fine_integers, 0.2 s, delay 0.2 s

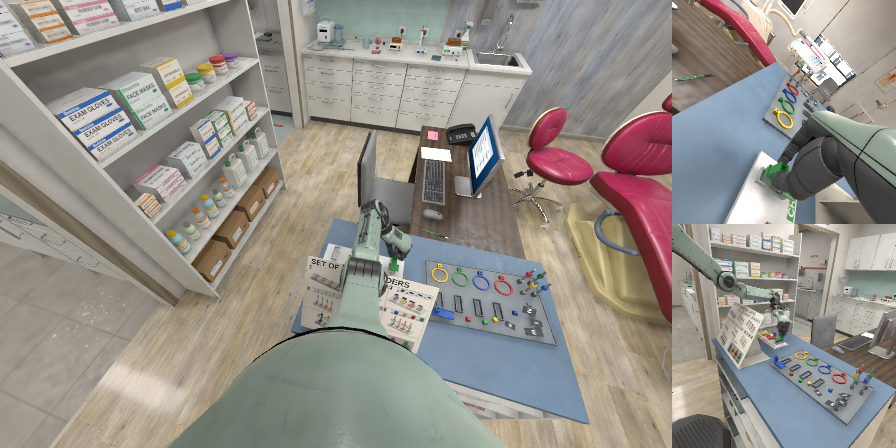R 656 -235 81, -11 0 -99, -29 -96 3, 3, tips 20 40 149, 21 71 150, 8 54 78, -13 51 69. Base. Camera 107 2 944, 64 2 -77, 3 -100 0
65628,-23496,8106,30874,-4641,-1647,259,1958,4046,14888,2132,7070,15014,821,5359,7789,-1346,5090,6876,0,0,0

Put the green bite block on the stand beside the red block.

65726,-23492,7513,31073,-5021,-1985,11,1972,4675,14638,2232,6366,14811,814,5304,7812,-1344,5094,6868,3,1,-1
